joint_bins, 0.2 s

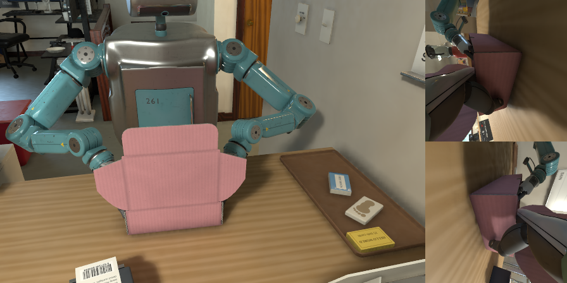R joints 47 42 -47 116 46 -49 -48, 557 -118 32, 71 -1 -71, 2 100 1, 4, tips 14 40 122, 19 58 123, 4 59 124. L joints 56 46 -59 115 45 -44 -41, 557 117 31, 71 1 -70, -1 100 1, 4, tips 15 -40 122, 20 -58 123, 5 -59 124. Torso joints 215. Base. Camera 1239 -19 593, -87 15 -47, 16 99 1

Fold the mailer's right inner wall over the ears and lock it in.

128 127 128 127 128 129 127 0 128 128 128 128 128 128 128 128 128 128 128 128 128 128 128 128 0 128 128 128 128 128 128 128 128 128 128 128 128 128
